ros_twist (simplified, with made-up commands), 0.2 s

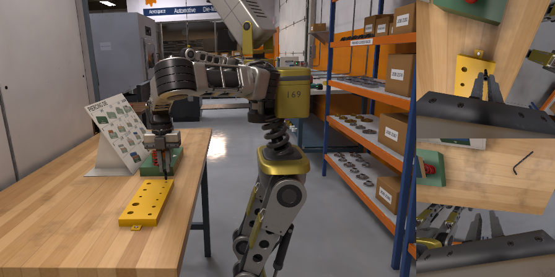R 337 -385 1083, 0 0 -100, 34 -94 0, 18. L 359 176 932, 0 0 -100, -100 0 0, 11. Base. Camera 133 1147 1283, 8 -96 -25, -100 -7 -4

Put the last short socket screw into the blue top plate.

right_twist: {linear: {x: 0.000, y: 0.000, z: 0.000}, angular: {x: 0.00, y: 0.00, z: 0.00}}
right_gripper: {position: 0.018}
left_twist: {linear: {x: 0.002, y: -0.006, z: 0.188}, angular: {x: 0.00, y: 0.00, z: 0.00}}
left_gripper: {position: 0.000}
cmd_vel: {linear: {x: 0.000, y: 0.000}, angular: {z: 0.00}}
